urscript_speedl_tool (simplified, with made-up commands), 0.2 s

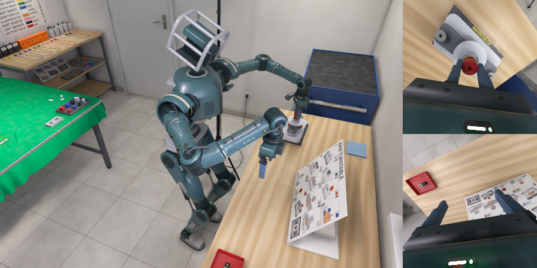R 224 720 728, 0 100 0, 51 0 86, 110. L 532 908 1323, 0 100 1, 0 -1 100, 35. Base. Camera 1037, -2 61 79, 100 3 0

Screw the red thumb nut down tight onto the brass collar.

right: speedl(in_tool([0.000, 0.000, 0.000, 0.00, 0.00, 0.00]), a=5)
right: rq_move(0)
left: speedl(in_tool([0.000, 0.000, 0.002, 0.01, 0.00, 2.18]), a=5)
left: rq_move(200)
set_base([0.000, 0.000, 0.00])
